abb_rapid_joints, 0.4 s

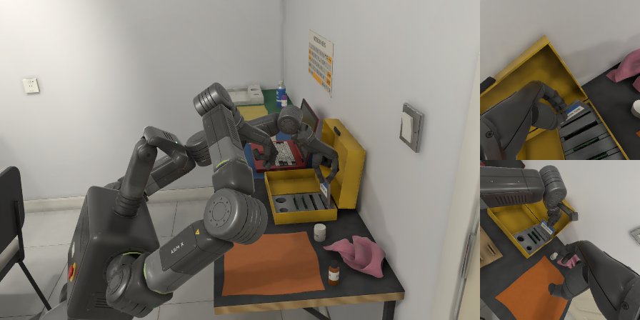R joints 160 27 -74 92 -82 109 -113, 497 -85 248, 0 0 -100, 100 0 0, 52, tips 15 13 124, 24 80 126, 6 80 125, -10 40 66, -21 39 60. L joints 139 2 -86 39 91 -74 23, 761 -11 115, -2 -8 -100, -95 30 -1, 2, tips 15 -37 124, 23 -55 125, 7 -54 125, -10 -43 56, -22 -41 51. Torso joints 38. Base. Camera 140 -999 713, 30 86 -41, 94 -35 -5
T_ROB_R: MoveAbsJ [160.5,26.9,-74.5,91.6,-82.4,108.6,-113.1], vmax, fine, tool0;
T_ROB_R: g_MoveTo 52.0;
T_ROB_R: Set_thumb [15.2,13.2,124.4];
T_ROB_R: Set_index [23.9,80.3,125.6];
T_ROB_R: Set_middle [6.0,80.2,125.3];
T_ROB_R: Set_ring [-9.7,39.8,66.5];
T_ROB_R: Set_little [-20.8,39.0,60.0];
T_ROB_L: MoveAbsJ [138.6,2.0,-85.9,38.7,90.6,-74.2,23.2], vmax, fine, tool0;
T_ROB_L: g_MoveTo 2.1;
T_ROB_L: Set_thumb [15.3,-37.3,124.4];
T_ROB_L: Set_index [23.5,-54.7,125.2];
T_ROB_L: Set_middle [6.8,-54.1,125.2];
T_ROB_L: Set_ring [-10.0,-43.4,55.8];
T_ROB_L: Set_little [-21.6,-41.5,51.2];
Set_torso [38.0];
Set_base [0.0,0.0,0.0];

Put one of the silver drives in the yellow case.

T_ROB_R: g_MoveTo 51.8;
T_ROB_R: Set_thumb [15.3,12.9,124.5];
T_ROB_R: Set_index [23.9,80.2,125.6];
T_ROB_R: Set_middle [6.0,80.4,125.4];
T_ROB_R: Set_ring [-9.7,39.7,66.4];
T_ROB_R: Set_little [-20.6,39.0,60.1];
T_ROB_L: MoveAbsJ [138.6,2.7,-85.8,40.1,90.5,-74.2,23.8], vmax, fine, tool0;
T_ROB_L: g_MoveTo 0.0;
T_ROB_L: Set_thumb [16.4,-51.2,119.9];
T_ROB_L: Set_index [22.0,-47.7,122.4];
T_ROB_L: Set_middle [5.7,-46.7,121.7];
T_ROB_L: Set_ring [-10.3,-42.8,55.9];
T_ROB_L: Set_little [-21.1,-41.0,51.6];
Set_base [-0.1,-0.1,0.0];
